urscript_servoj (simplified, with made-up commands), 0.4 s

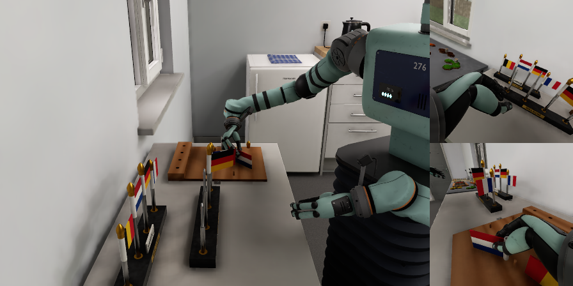R joints -14 55 12 72 146 -91 -16, 278 -484 40, -18 69 -70, 97 25 0, 0, tips 13 34 104, 20 45 106, 5 44 105. L joints 22 45 -56 129 -3 -52 147, 392 31 145, 26 -87 -43, -96 -28 0, 13, tips 13 -27 104, 18 -52 105, 4 -52 105. Torso joints 272. Base. Camera 841 601 589, -37 -85 -38, -92 40 -1
right: servoj([-0.2384, 0.9597, 0.2160, 1.2494, 2.5524, -1.5894, -0.2857])
right: rq_move(255)
right: set_thumb([0.013, 0.034, 0.104])
right: set_index([0.020, 0.045, 0.106])
right: set_middle([0.005, 0.044, 0.105])
left: servoj([0.3756, 0.7812, -0.9727, 2.2549, -0.0505, -0.9154, 2.5665])
left: rq_move(214)
left: set_thumb([0.013, -0.027, 0.104])
left: set_index([0.018, -0.052, 0.105])
left: set_middle([0.004, -0.052, 0.105])
set_torso([0.272])
set_base([0.000, 0.000, 0.0000])

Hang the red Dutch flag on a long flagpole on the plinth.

right: servoj([-0.2891, 1.0212, 0.2590, 1.3551, 2.5858, -1.5675, -0.2064])
right: set_thumb([0.014, 0.047, 0.100])
right: set_index([0.018, 0.038, 0.103])
right: set_middle([0.005, 0.037, 0.102])
left: rq_move(211)
left: set_thumb([0.013, -0.027, 0.105])
set_base([0.000, 0.000, 0.0003])
